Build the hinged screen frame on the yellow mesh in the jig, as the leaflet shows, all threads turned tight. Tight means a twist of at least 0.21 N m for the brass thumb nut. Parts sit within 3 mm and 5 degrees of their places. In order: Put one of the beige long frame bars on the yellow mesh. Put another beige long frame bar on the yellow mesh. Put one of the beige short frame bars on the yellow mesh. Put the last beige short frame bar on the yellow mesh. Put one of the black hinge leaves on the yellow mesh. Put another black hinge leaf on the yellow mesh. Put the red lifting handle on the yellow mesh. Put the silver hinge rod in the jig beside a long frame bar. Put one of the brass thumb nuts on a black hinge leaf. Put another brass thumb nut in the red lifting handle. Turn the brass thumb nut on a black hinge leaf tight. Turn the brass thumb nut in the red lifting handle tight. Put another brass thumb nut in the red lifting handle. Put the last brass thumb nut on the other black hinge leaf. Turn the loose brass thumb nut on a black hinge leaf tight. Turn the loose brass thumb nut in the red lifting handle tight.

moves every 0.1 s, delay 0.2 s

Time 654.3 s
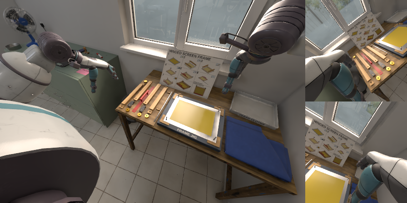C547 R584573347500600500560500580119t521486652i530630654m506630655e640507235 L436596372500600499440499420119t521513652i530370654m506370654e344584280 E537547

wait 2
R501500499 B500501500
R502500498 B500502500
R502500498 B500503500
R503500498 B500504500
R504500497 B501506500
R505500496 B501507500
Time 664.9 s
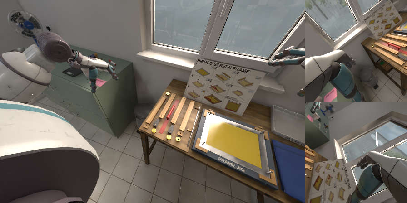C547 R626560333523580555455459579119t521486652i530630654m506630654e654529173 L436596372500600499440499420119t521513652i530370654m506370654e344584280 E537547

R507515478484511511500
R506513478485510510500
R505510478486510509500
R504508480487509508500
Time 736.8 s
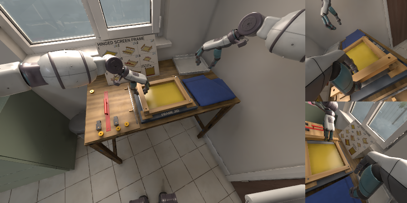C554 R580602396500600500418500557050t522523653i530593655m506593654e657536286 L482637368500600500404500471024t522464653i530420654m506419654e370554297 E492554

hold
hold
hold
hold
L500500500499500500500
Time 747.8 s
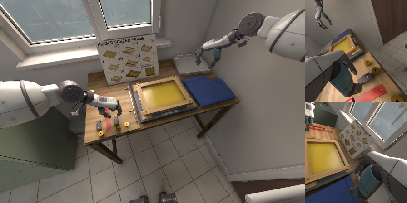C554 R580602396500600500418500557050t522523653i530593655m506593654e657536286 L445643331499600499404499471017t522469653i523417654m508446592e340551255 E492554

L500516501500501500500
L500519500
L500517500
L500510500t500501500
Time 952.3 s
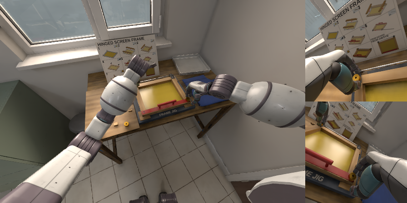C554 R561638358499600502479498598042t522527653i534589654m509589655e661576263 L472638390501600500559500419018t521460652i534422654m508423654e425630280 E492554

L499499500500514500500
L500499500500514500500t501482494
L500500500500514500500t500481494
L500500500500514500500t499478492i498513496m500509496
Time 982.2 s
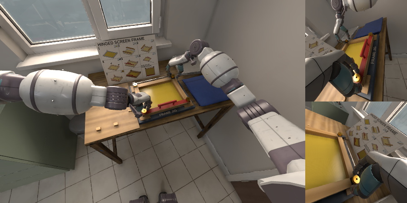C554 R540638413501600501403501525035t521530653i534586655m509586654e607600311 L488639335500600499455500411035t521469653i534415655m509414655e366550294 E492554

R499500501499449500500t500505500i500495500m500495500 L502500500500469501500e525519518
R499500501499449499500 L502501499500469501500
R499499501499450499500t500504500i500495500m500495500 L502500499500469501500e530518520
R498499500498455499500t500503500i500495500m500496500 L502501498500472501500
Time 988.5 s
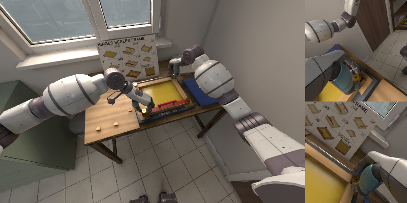C554 R540638413500600499469501595019t521538652i534576654m509579655e609614297 L488639336500600501401500515018t522461653i534422655m509423653e368587280 E492554

R499500500501543498500t500499500i500501500m500501500 L501500500500547501500t500501500i500499500m500499500
R500500500501525498500m500501500 L501500500500527501500t500501500
R500500499500500498500t500499500i500502500m500501500 L500499500500501501500t500501500i500499500m500498500
R501500499500472499500m500501500 L500499499499473501500t500501500i500499500e480500484
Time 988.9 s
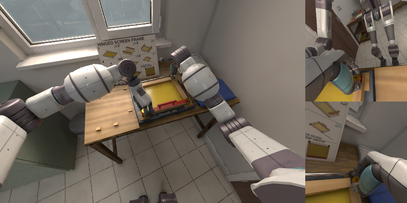C554 R539638413499600500530500595021t521537653i534577654m509580655e595622297 L488639336501600500432500573020t522462653i534421655m509423654e381586293 E492554

R501499499500453500500t500496500i500504500m500504500 L499500499499456501500t500504500i500496500m500496500
R501499499500447500500t500494500i500507500m500506500 L499500499500451500500t500506500i500494499m500494500
R501499500500449501500 L499499499501452499500i500495500
R502500501499452502500 L499499499501455498500m500496501
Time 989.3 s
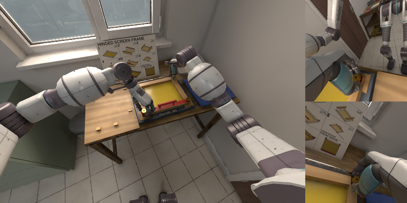C554 R540638413501600500487500599027t521534653i534580654m509583655e602619296 L488639336499600499408499540026t522465653i534418655m509419654e376586289 E492554

R502500501499454502500m500500499 L500499499500457498500
R501499501499455502500 L500499499500458499500t500501500
R501500501499456501500e495477523 L500500499501459499500
R501500502499456501500 L501500499501459499500
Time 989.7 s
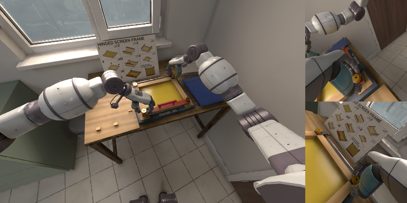C554 R540638413502600500422501563034t521530653i534585654m509586654e612607301 L488639335499600499405499469034t522469653i534414655m509414654e364589275 E492554

R500500502499454501500 L501500499501458500500
R499501502498452501500 L501500499501455500500
R499500502499449500500t500502500i500498500m500498500 L502500499501452500500t500498500i500504500m500503500e526535498
R499499501499446500500t500504500i500496500m500496500 L502500499500449500500t500496500i500505500m500505500
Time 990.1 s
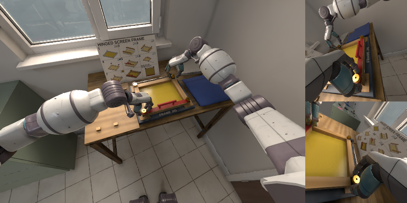C554 R540638413501600501401501511034t521530653i534585654m509586654e607601310 L488639335500600499433499425035t522469653i534414655m509414654e365595270 E492554

R499499501499444500500 L502499500501447501500i500506500m500505500
R498499501498443499500t500503500i500496500m500496500 L502499500501446501500t500497500i500506500m500505500e558542515
R498498501498453499500t500503500i500496500m500496500 L502499500500456502500t500497501m500504500
R499497501499474499500i500496500m500496500 L501499500500476502500
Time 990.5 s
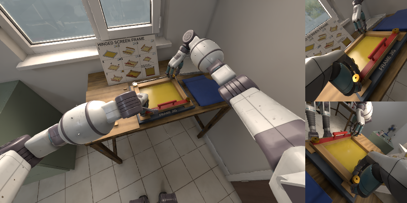C554 R540639414499600501421500438027t521534653i534581654m509582654e590588326 L489639335501600499501499400026t522466653i534419655m509419654e379611270 E492554

Rt500503500i500501500 Lt500496500m500500499
Rt500499500i500499499m500501500 Lt500497499i499503499m500502499
Rt500503499i499497499m500499499 Lt500493497i499505498m500504498
Rt501509498i499493499m499496499 L500500500i499506498m500505498
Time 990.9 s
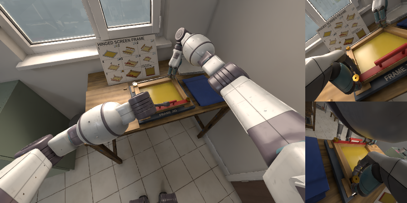C554 R540638414500600500446500416022t521537653i534580654m509579654e577579333 L489638335500600500531500405021t522463653i534422655m509421654e393620274 E492554

Rt502516496i499491498m499492497 Lt500493498i499506499m500506499
R500500500 Lt501490498i499507499m499506499
R500500500500509500500i499491498m500493498 Lt501487497i499508498m499507498
R500500500500528500500t500509498i499493499m500495499 Lt501489497i499507498m500506498
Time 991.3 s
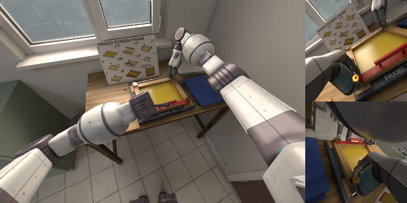C554 R540638414500600500446500416017t522540652i534578654m509577654e577579333 L489639335500600500531500405019t521463652i534423655m509423654e393620274 E492554

R501501499500543500500t500508498m500496499 L500500500500509500500t501492498i499505498m500504498
R502501499501550500500i498494498e550533468 L500500500500530500500t500496499i499503499m500502499e464477493
R501501499501551500500t501507498i498495498 L499500500500547500500t500497499i499502499
R501500499501551501500i499496499m500497499 L498500500500554499500
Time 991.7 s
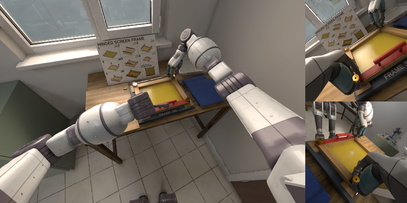C554 R540638414501600500415501447017t521539653i534577655m509577654e586586328 L489639335500600500521500402018t522462653i534425654m509424654e391619273 E492554

R501501499501549501500t501505499i499496499 L498500500500553498500t499495499i499503499e451457490
R501501499502547501500m500498499 L499499500500550498500t499494499i499505499
R500501499502544501500 L499499501500547498500t499493499m500503499
R500500499501541501500i499497499e512528469 L499499501500544498500
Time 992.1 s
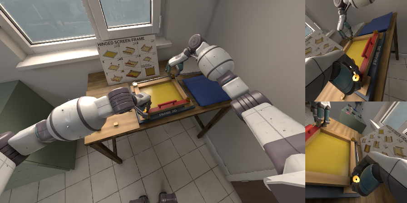C554 R540638414502600499403502524018t521538653i534577655m509577654e608600310 L489639335498600500442499419018t522462653i534423655m509424654e368599270 E492554

R501500499501539501500t501505499 L499500502499542498500t500494498
R500501499501538500500e501523478 L499500502499541499500t499497499i499504499m500502500
R500501499501538499500 L500500502500541499500t499498499i499503499m500501500
R499501499501539499500i499496499 L500500502500541500500t499498500
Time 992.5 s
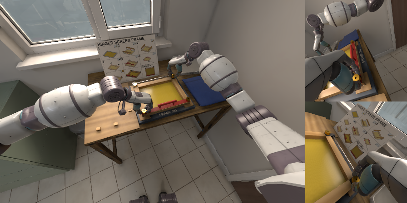C554 R540638413500600499431501573018t521539653i534578655m509577654e611610300 L489639335499600501405499468018t522462653i534424655m509424654e364587275 E492554

R499501499501541499500 L500500502499544500500
R499501500501544499500 L501500501499547501500
R499501500501547499500t500502500i500498500m500499500 L501500501499551501500t499499500i500502500
R498501500501549498500t499500500i500501500m500501500 L501500501499553501500t500500499i500501500m500499500
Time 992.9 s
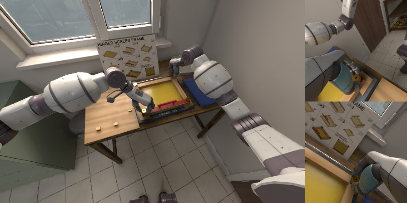C554 R540638413500600499475501597018t521539653i534578655m509577654e608615297 L488639336500600501402500522019t522463653i534423655m508424654e368584282 E492554

R499500500501537498500t500499500 L501500501499540500500t500501500i500499500
R499500500501515498500m500501500 L501500501499517501500m500499500
R500500499500487498500t501499500i500501500m500501500 L500500500499489501500t500501500i500499500m500499500e493498495
R500500499499462499500t501499500i500502500m500502500 L500500499500465501500t500502500i500499500m500498500
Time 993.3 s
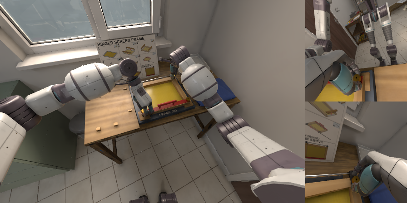C554 R540638413499600500532500595022t520537653i534579655m509578654e594622297 L489639336501600500433501574022t522464653i534421655m508423654e381584295 E492554

R502500499499450500500t501495500i500506500m500506500 L499500499500452500500t500505500i500495499m500494500
R502500500500448501500t500495500i500506500m500506500 L499500499500451499500t500506500i499492499m500492500e466502465
R501500501500450502500t500496500 L499500499500453499500t500503500i499494499
R501500501500454502500t500498500 L500500499500456499500
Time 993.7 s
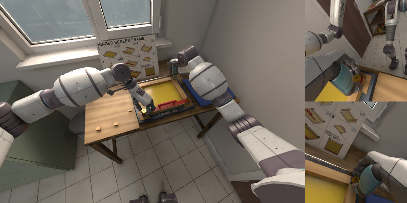C554 R540638413502600500471501596031t521533653i534584655m509584654e607616297 L488639336499600500403499525031t522469653i534416654m509418654e371584286 E492554

R502500501499457501500 L500500498500459498500i500500501
R501500501499457501500t500499500e502477520 L500500498500461498500
R501500501499457501500 L501500498501461499500i500501500
R501500502499457501500 L501500499501460500500
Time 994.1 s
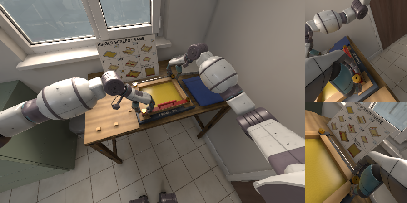C554 R540638413502600500424501565034t521531653i534586655m509586654e612609300 L488639336499600499404499472035t522469653i533413655m509414654e364585278 E492554

R500500502499455501500 L501500499500457500500
R499500502498452501500i500499500 L501500499500455500500
R499500501498449500500t500503500i500495500m500497500 L502500499501452500500t500496500i500503500m501504500e528537500
R499500502499445500500t500505500i500494500m500496500 L502500500501448501500t500495500i500504500m501505500
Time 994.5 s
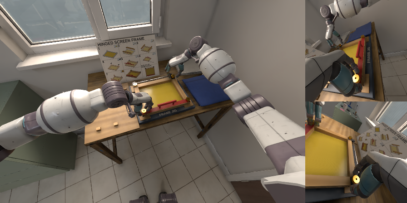C554 R540639414500600501400500499035t521531653i534586655m509586654e603598314 L489639335500600499443499418035t522469653i533414654m509414654e367597271 E492554

R499500501499444500500i500494500m500496500 L502500500501447501500i500504500m500505500
R498499501499444499500t500504500i500495500m500496500 L502500500501447501500t499496500i500504500m500505500e557540515
R499498501499457498500t500503500i500499500m500496500 L502500499501459501500t499496500i500504500
R499497500499478498500t500501500i500498499m500499500 L501499499500479502500t500499500i501500500m500501500
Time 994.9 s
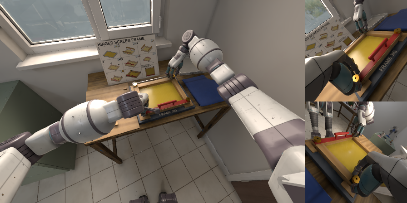C554 R540639414499600501423500436025t521535653i534580655m509582654e589587327 L489639335501600499504499400026t522465653i533418654m509419654e379610272 E492554

Rt500503499i499496498m500499499 Lt501492498i500503499m499505498
Rt501509497i499492498m500497498 Lt502484495i499506498m499508496
Rt501507498i499495499m500498499 Lt501490497i499504499m500506498
Rt501505499i500497500 Lt501495498i500501499m500504498
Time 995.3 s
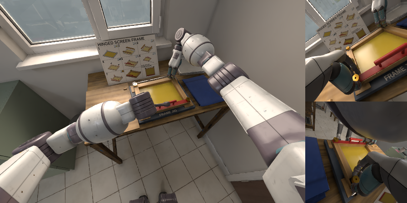C554 R540639414500600500445501416020t521537653i534577654m509579653e577579333 L489639335500600500531500405019t522460653i533422654m509421654e391617276 E492554

Rt501507498i499496499m500498499 Lt501494498i500502499
R500500500500510500500t501510498i499494499m500497499
R500500500500529500500i499494498 Lt500491498m500505498
R501500499500544500500t501511497i499493498m500496499e545529475 L501499500500511500500t500490497i499503499
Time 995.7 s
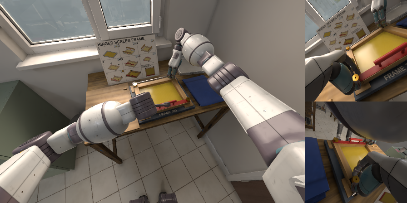C554 R540639414501600500444501417020t522538652i534577655m509578653e577579333 L489639335500600500531500405019t522461652i534422653m509421654e392617276 E492554

R502500499501550501500t501511497 L500500500501532500500t500489497i499504499m500507498
R501500498501551501500 L499500500501548500500t501488497i499505499e445463487
R500500498501551501500t503511497i499493498m500495499 L498499499500554499500t501486496m500508497
R500500499501549501500i499494499 L498499500500553498500t501485496i499506499m500508497
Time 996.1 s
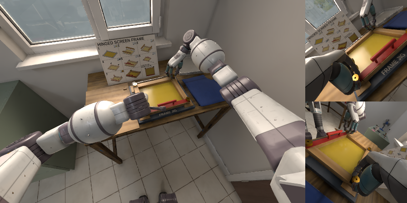C554 R540638414501600500406501465018t520539652i534576654m509578653e592589325 L489639335499600500502500400018t522460652i533423653m509422654e385613274 E492554

R500500499502545501500t504510498i499495499m500496499 L498499500500549498500t500485496
R499500498502542501500t504509498 L499499500500546498500t499486496i499505499e474461502
R499500498501540501500t503508499i499495499m500497499e509528470 L499499501500543498500t499488496m500507497
R499500499501539501500t503506499i499496499m500498499 L499500501499541498500t499490497i500504499m500506498
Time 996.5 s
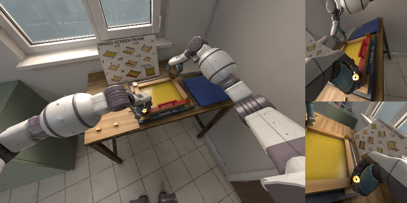C554 R540638414501600499405501532017t520539652i534576655m509578654e608601310 L489639335498600501435499424017t523460652i533423654m509422654e367597271 E492554

R499501499501538500500t503504499i499497499m500498499 L499500501499540499500t498492497i500503499m500505498
R499501499501537499500t503503499i499499499m500499499e499518484 L499500502499540499500t498493498
R499500500501537499500t503501500m500499500 L500500502500540500500i499502499m500505498
R499501500501539499500t502502500 L499500502500542500500t498492498
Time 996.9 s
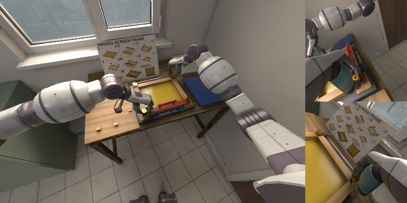C554 R540638413500600499437501577018t521539653i534576655m509579654e611610300 L488639335499600501403499474018t522460652i534423654m509422654e363584276 E492554

R499500500501542499500t501505499i500497499m500496499 L500500502499545500500t498491498i499503499
R499501500501545498500t500503499i500498500m500498499 L500500502499549500500t499495499i500502500m500503499
R499501500501548498500t499500500i500499500m500500499 L501500501500552501500t500500499i500501500m500501500
R499500500501540498500t500499500i500501500m500501500 L501499501500543501500t500501500i500499500m500499500
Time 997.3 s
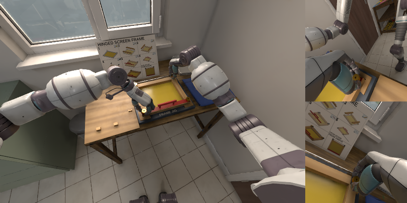C554 R540638413499600499489500599019t522538653i534576654m509579654e605617296 L488639335500600501407500536018t522460652i533422654m509422654e369581286 E492554

Rt500499500m500501500 Lt500501500
R500500500500493498500t501499500i500502500m500501500 L500500500499495501500t500501500i500499500
R500500499499466499500t501499500i500502500m500502500 L500500499499469501500t500501500i500499500m500499500e478500481
R501500499499451500500t500496500i500505500m500505500 L500500498499454501500t500505500i500496500m500495500
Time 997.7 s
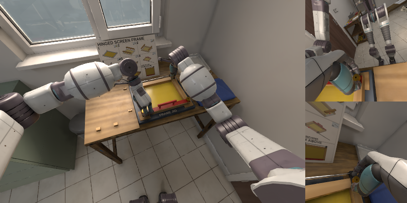C554 R539638413500600500527500596022t522536653i534577655m509580654e594622297 L488639336501600500429500571021t522462652i534420654m509420654e380581295 E492554

R502499499500448500500t500494500i500508500m500506500 L500499498500451500500t500506500i500494500m500494500
R502500500500449501500t499495500m500504500 L500500499500453499500t500506501i500494500e469500467
R502500501500452502500m500501500 L500500499500456498500i500498501e475506469
R502499502499455502500 L500500499501458498500e484518468
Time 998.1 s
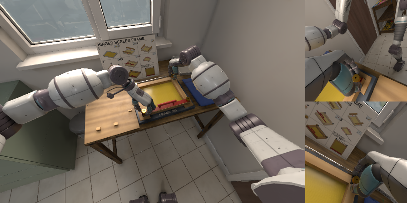C554 R539638413502600500466501594032t522532653i534583655m509586654e606617297 L488639336498600500402498520031t522467652i534415654m509415654e370582287 E492554

R501501501499456501500e503477520 L500501498501459499500t500501500i500501500
R501498502499457501500 L501499499501459499500
R501500501499457501500 L501500499500460499500
R500501501499455501500 L501500499500458500500
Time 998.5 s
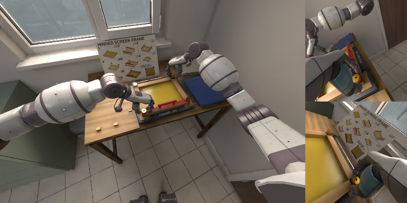C554 R540638414502600501412501548035t521530653i534586655m509586654e611605305 L488639335499600499411499454035t522470653i534415655m509414654e363588274 E492554

R500500502499452501500 L501500500501455500500
R499500502498448500500t500504500i500496500m500497500 L501500499501452500500t500497500i500503500m500503500
R499499502498445500500t500506500i500495500m500496500 L502500500501449501500t500495500i500504500m500505500
R498499502499444500500i500495500m500496500 L502500500501447501500i500504500m500505500e550542512
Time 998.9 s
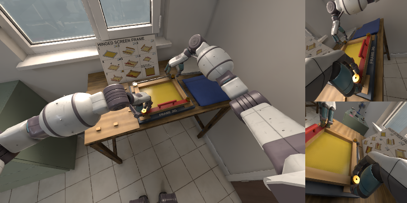C554 R540638414500600501400500492035t521530653i534586655m509586654e603599314 L489639335500600499449499414035t522470653i534415654m509414654e366597270 E492554

R498500501499444499500t500504500i500495500m500496500 L502500500500447501500t500496500i500504500m500505500
R499499501499455499500t500503500m500496500 L501499500500457502500t500496500i500504500m500504500
R499497500499476499500t500499500i499500500m500499500 L502500499500477502500i500504500
R500498499499492498500t500506498i499496499m500498499 L501500499t500496499i499502500m500502499
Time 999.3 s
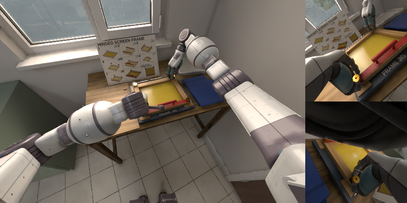C554 R540639414499600501435500424023t522536653i534579655m509581654e583584330 L489639335502600499520499402024t522464653i534420654m509421655e384614273 E492554

Rt501514496i499492498m500496498 Lt501489497i499504499m500505498
Rt501510498i499495499m500497499 Lt501485496i499506498m500507497
Rt501510497 Lt501488497
Rt501511497i499495498m500497499 Li499506498m500507497
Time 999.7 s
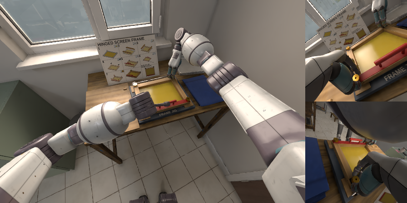C554 R540639414500600500446500416019t521538653i534577654m509578653e576579334 L489639335501600500532500405020t521462653i533422655m509422654e392619274 E492554

R500500500501509500500t501510497 Lt501490497i499505499m500506498
R500500500501528500500t501511497
R501500499500544500500t502513496i499494498m500496498e546530475 L500500499500510500500t501491498i499504499e487491499
R501499498500550501500t502514496 L500500499501530500500m499505498
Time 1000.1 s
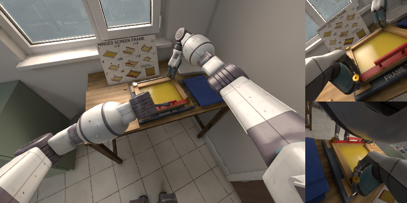C554 R540639414501600500438501422019t521538652i533578654m509578653e578580333 L489639335500600500532500405019t521462653i534422654m509422654e393619274 E492554

R500499498501551501500i499493498m500495498 L499500500501547500500t501492498e447464488
R500499498501551501500t503515496i499492498m500494498 L498500500500554500500m500504499
R499499498501549501500 L498500500500553499500t500492498i500503499
R500499499502547501500 L498500500500551498500i500504499e462458494
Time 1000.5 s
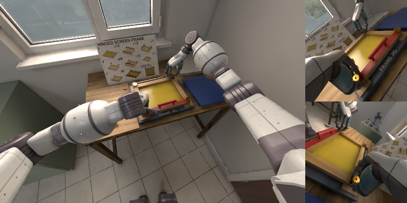C554 R540638414502600500402502481019t520539652i534577654m509579653e596592321 L489639335498600500485500401019t523462653i533422654m508423654e380610272 E492554

R499499499502544501500 L498500500500548498500t498493498
R499499499502541501500t504514496i499494498e511528470 L498500501499544498500
R499499499501539501500t504513497 L499500501499541498500
R498499499501538500500t504512497i499495498m499495498 L499500501499540499500t499494499m500503499
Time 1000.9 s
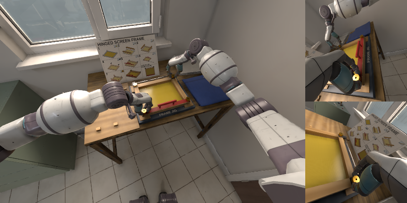C554 R540638414501600499411501545018t520539652i534577654m509579653e610603307 L488639335498600501423499436018t523461653i534422654m509423654e365594271 E492554

R499499499501537500500i499495499m499495499e498518484 L499500501499540499500
R499499500502538500500t503511497 L500500502499540499500t499495499i499504499
R498500500501540499500i499495499 L500500502499543500500i499503499
R497500500501543499500t502510498m500496499 L500500501500547500500t499496499m500502499
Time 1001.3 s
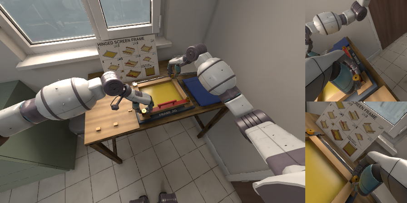C554 R540638413500600499453500588018t522539653i534577654m508578654e609614297 L488639335500600501400500496018t522461653i534422655m509423654e365583280 E492554

R498500501501546499500t501505499i499498499m500498499 L500500501500550500500t499498500i500501500m500501500
R498500501501549499500t500499500i500501500m500500499 L500500502499553501500t501500500i500501500m500501500
R498500500501539498500m500501500 L501500502499542501500t500501500i501500500m500499500
R499500500501518498500i500501500 Li500500499
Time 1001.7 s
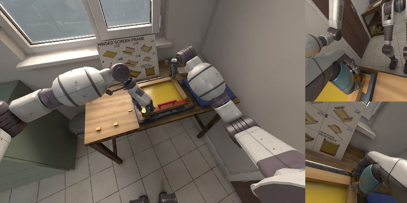C554 R539638413499600500507500600019t521538653i534577654m508578654e601620296 L488639336501600501416500554019t522461653i534421655m509423655e373583289 E492554

R500499500500490498500t501500500i500502500m500501500 L499500499499492501500t500501500i500499500m500499500e494497497
R500499499499464499500t501499500i500502500 L499499498500466501500t500502500m500498500
R501499499499450500500t500495500i500506500m500505500 L499499498500453501500t500505500i499495500m500494500
R502499499500448501500t500493500i500506500m500507500 L500500499500451500500t499506500i499494500m500492500
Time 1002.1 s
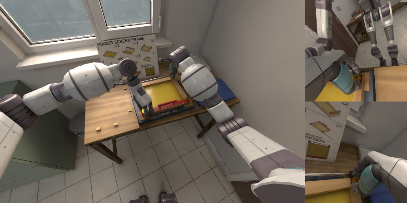C554 R539638413501600500519500598022t522537653i534579654m508580654e594622297 L488639336500600500425500566022t522462653i535419655m509421655e380582295 E492554

R502499500500450502500i500505500m500505500 L500500499500453499500t499505500e470499468
R502500501500454502500t500498500 L500500499500456498500i500498500m500497500
R502500502499456502500 L500499499500459498500t500502500m500500499
R501500501499457501500e504476520 L501500498500460498500t500501500i500501500m500501500
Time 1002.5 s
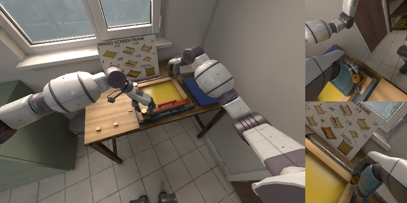C554 R539638413502600500449501586035t522530653i534585654m508586654e608614297 L488639335498600500400498503035t522468653i534414655m509413655e368583283 E492554

R501499502499458501500 L501499499501460499500
R501500502499458501500m501500500 L501499499501460499500
R500501501499455501500 L502500499501458500500
R500500501499452501500 L502500499501455500500
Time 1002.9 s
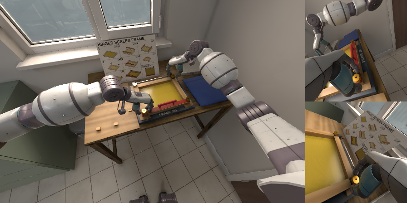C554 R540638414501600501406501534035t522531653i534585654m509586654e609603307 L488639335500600499419499441035t522469653i534414655m509414655e362588273 E492554

R499499502499449500500t500503500i500498500m500498500 L502500500501452500500t500497500i500504500m500504500
R499499502498445500500t500504500i500496500m500495500 L502500500501449500500t500496500i500506500m500505500e537540507
R498499501498444499500t500504500m500496500 L502499500500447501500t500496500i500506500m500505500
R498499501499444499500t500504500i500496500m500496500 L502499500500447501500t500496500i500505500m500505500
